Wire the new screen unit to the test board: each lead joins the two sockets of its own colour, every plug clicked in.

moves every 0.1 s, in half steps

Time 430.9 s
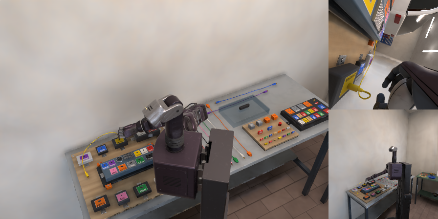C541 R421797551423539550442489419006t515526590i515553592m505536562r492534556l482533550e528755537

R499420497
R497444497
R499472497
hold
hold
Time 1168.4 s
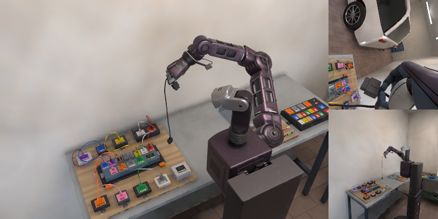C541 R497687511457586527436492424000t514530590i516545592m506538553r491536547l482535543e588679520

R512490533501500498500
R504496514
R498500499
hold
hold
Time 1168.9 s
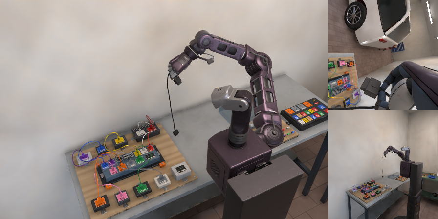C541 R499686516458587527436493424000t514530590i516545592m506538553r491536547l482535543e588680521

hold
hold
R499500497
hold
hold
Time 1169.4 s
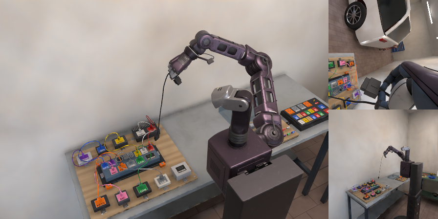C541 R499686516458587527436493424000t514530590i516545592m506538553r491536547l482535543e588679521

R498500499
hold
hold
R499500497
hold
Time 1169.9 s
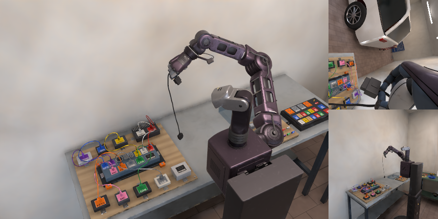C541 R499686516458587527436493424000t514530590i516545592m506538553r491536547l482535543e588679521

hold
hold
hold
hold
hold
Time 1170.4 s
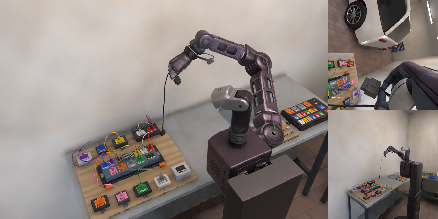C541 R499686516458587527436493424000t514530590i516545592m506538553r491536547l482535543e588679521

hold
hold
hold
hold
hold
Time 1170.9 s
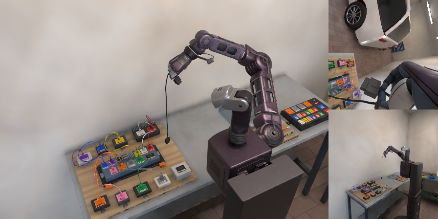C541 R499686516458587527436493424000t514530590i516545592m506538553r491536547l482535543e588679521

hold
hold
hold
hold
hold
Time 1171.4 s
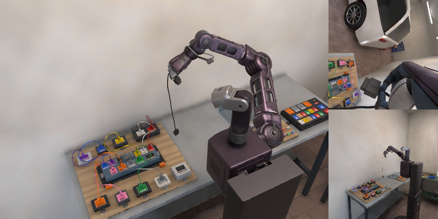C541 R499686516458587527436493424000t514530590i516545592m506538553r491536547l482535543e588679521

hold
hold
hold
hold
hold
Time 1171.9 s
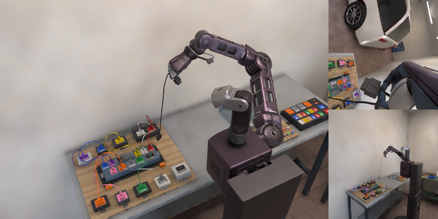C541 R499686516458587527436493424000t514530590i516545592m506538553r491536547l482535543e588679521

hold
R516506490
R533512483
R548524488
R550534501
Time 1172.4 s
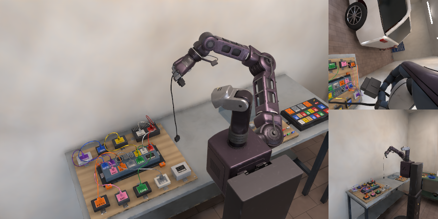C541 R504688514458586528436493424000t514530590i516545592m506538553r491536547l482535543e593681521

R536548518e546530508
R516558528t501507497i501493496
R494564525i501494497
R479564514
R472564495t501506497
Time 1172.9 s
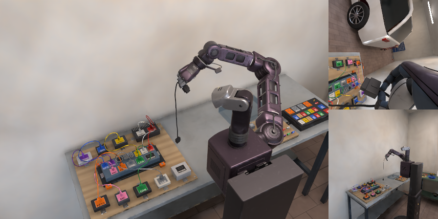C541 R507702519458586527436493424000t514530590i516545592m506538553r491536547l482535543e599689524

R476564477e494514506
R488562473
R501562477t501507497i501493496
R509564492t501506497i501494496
R511562510
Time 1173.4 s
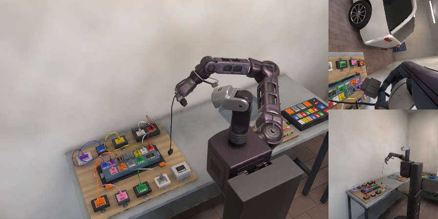C541 R505717515458586528436493424000t514530590i516544592m506538553r491536547l482535543e600694526

R511554531
R510544547i501494497
R510538560502502501500
R511534564503504503500e514528502
R512536567508508507500e523526499
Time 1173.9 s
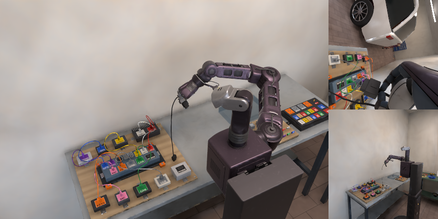C541 R508728527458586529435493424000t514530590i516544592m506538553r491536547l482535543e604703527

R512540567511512510500e526528498
R513544569515516511500e528530497
R514544574517516514500e527530496
R515540578517516514500
R515538583515516511500
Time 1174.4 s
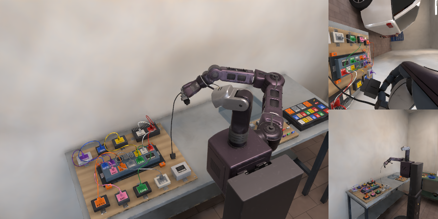C541 R511737543454578542428494431000t514530590i516544592m506538553r491536547l482535543e610711526

R516536587515516511500
R515540589513516511500t501507497i501493496
R513550584515516513500
R512562573515514513500
R508582559515514511500t502508496i502492495e501550496
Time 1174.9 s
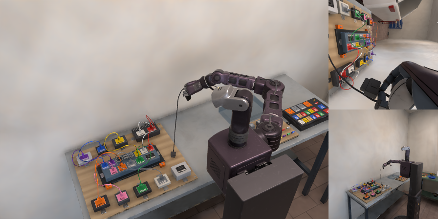C541 R515749566453567557420494441000t514530590i516544592m506538553r491536547l482535543e612721526

R501594542513514511500t502509496i502491495e497548497
R475592507513514511500t501508496i501493495
R452580474512512508500t501509496i502492495
R441552449508508507500t501510495i502491494e468508509
R441530441t502512494i503489493e470534503
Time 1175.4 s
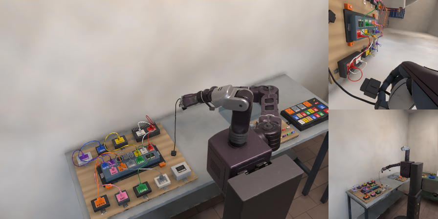C541 R508768568455557568414493449000t514530590i516544592m506538553r491536547l482535543e607728527

R444518444503502503500t502510495i502491494
R439520441503504503500t501506498i501494497
R428522431505504504500
R417524419505506504500
R416524416506506506500
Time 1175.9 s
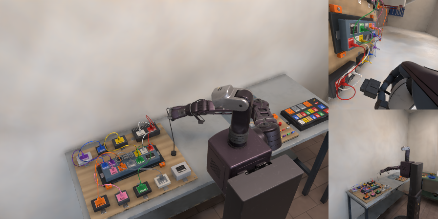C541 R492773552455554571413492451000t514530591i516544592m506538553r491536547l482535543e597747524

R416526416506506506500
R416526416507506504500
R414526415505506504500
R416526416505506504500t501507497
R421538420505504504500e419550445
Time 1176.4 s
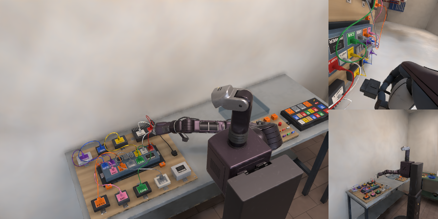C541 R474779534457550575411491455000t514530591i516544592m506538553r491536547l482535543e576766512

R428550429505504504500i501493496e430544442
R449564450
R475570473
R496554492
Ri501494496
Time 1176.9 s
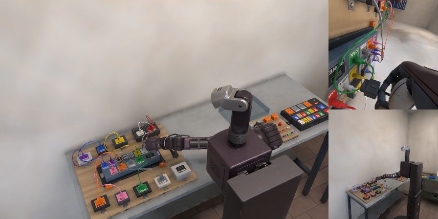C541 R461793522458547577410490457000t514530591i516544592m506538553r491536547l482535543e566775501

hold
R500502500
hold
R496508499
R489528496
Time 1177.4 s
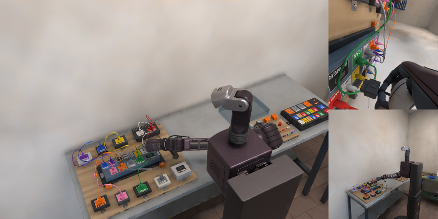C541 R461795522458547577410490457000t514530591i516545592m506538553r491536547l482535543e566776500

R480546496
R480548496
R489542496
R498528499
R508520501
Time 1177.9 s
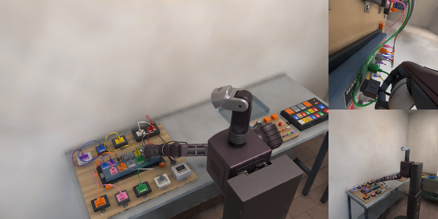C541 R458804521458547577410490457000t514530591i516545592m506538553r491536547l482535543e563778495

R516510501
R524504504
R528500505
R528502505
R526502504
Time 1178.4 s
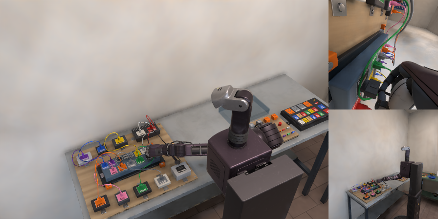C541 R464805522458547577410490457000t514531591i516545592m506538553r491536547l482535543e568780496

R522502503
R510502501
R498502499i502493496
R486502498t502508496i502491495
R480502498t502509495
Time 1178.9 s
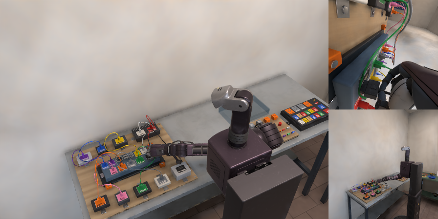C541 R465805522458547577410490457000t514531591i516545592m506538553r491536547l482535543e570780496

R476500496t501506497i500493496
R477500495
hold
hold
hold
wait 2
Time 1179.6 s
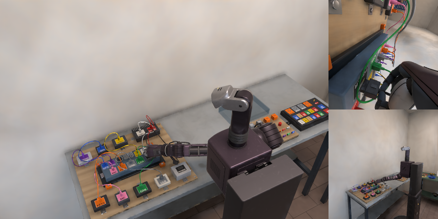C541 R461805522458547577410490457000t514530591i516544592m506538553r491536547l482535543e566779495

hold
hold
R501502503499500504500
R503502503498502508500
R501506503498502508500
R500508500
